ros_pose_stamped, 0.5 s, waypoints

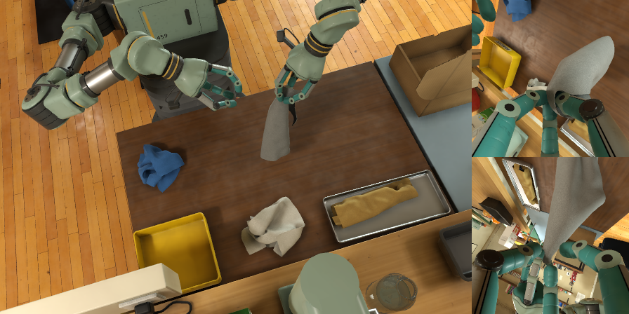R 464 96 1141, 30 73 -62, -92 38 0, 26, tips 0 -21 147, 18 10 147, -18 11 146. L 498 223 1127, 10 -46 -88, -82 47 -33, 0, tips 0 8 149, 7 -6 148, -7 -5 148. Base. Camera 1003 17 1953, -42 5 -91, 27 96 -7
right_pose: {position: {x: 0.4644, y: 0.0958, z: 1.1408}, orientation: {x: -0.501, y: 0.748, z: 0.243, w: 0.362}}
right_gripper: {position: 0.0256}
right_thumb: {thumb_x: 0.0000, thumb_y: -0.0208, thumb_z: 0.1468}
right_index: {index_x: 0.0181, index_y: 0.0105, index_z: 0.1468}
right_middle: {middle_x: -0.0177, middle_y: 0.0108, middle_z: 0.1464}
left_pose: {position: {x: 0.4984, y: 0.2225, z: 1.1266}, orientation: {x: 0.460, y: -0.855, z: 0.230, w: 0.067}}
left_gripper: {position: 0.0005}
left_thumb: {thumb_x: 0.0000, thumb_y: 0.0075, thumb_z: 0.1486}
left_index: {index_x: 0.0066, index_y: -0.0061, index_z: 0.1484}
left_middle: {middle_x: -0.0068, middle_y: -0.0047, middle_z: 0.1481}
base: {forward: 0.0000, left: 0.0000, turn_left: 0.000}

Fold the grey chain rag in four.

right_pose: {position: {x: 0.4605, y: 0.1007, z: 1.1434}, orientation: {x: -0.487, y: 0.753, z: 0.242, w: 0.370}}
right_gripper: {position: 0.0255}
right_thumb: {thumb_x: 0.0000, thumb_y: -0.0203, thumb_z: 0.1466}
right_index: {index_x: 0.0179, index_y: 0.0107, index_z: 0.1468}
right_middle: {middle_x: -0.0179, middle_y: 0.0108, middle_z: 0.1463}
left_pose: {position: {x: 0.4990, y: 0.2233, z: 1.1310}, orientation: {x: 0.611, y: -0.740, z: 0.246, w: 0.137}}
left_gripper: {position: 0.0000}
left_thumb: {thumb_x: 0.0000, thumb_y: 0.0005, thumb_z: 0.1454}
left_index: {index_x: 0.0007, index_y: -0.0003, index_z: 0.1446}
left_middle: {middle_x: 0.0000, middle_y: 0.0000, middle_z: 0.1445}
base: {forward: 0.0000, left: -0.0001, turn_left: 0.000}
